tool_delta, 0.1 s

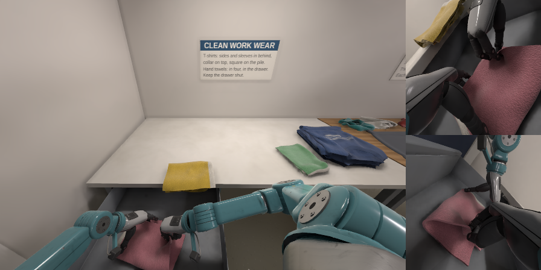R -123 602 253, -14 99 4, -95 -14 27, 0, tips 12 40 123, 22 55 126, 4 54 123. L -246 609 269, -5 100 -7, -52 -9 -85, 96, tips 9 28 115, 23 -120 117, 4 -77 125. Base. Head -45 30. Camera 1308, 0 50 87, 100 0 0

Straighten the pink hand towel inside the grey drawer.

R500500500500500500527t504483502i499515499m500516503 L500501502499500500500t500500500i500501501m500499501 B500500500
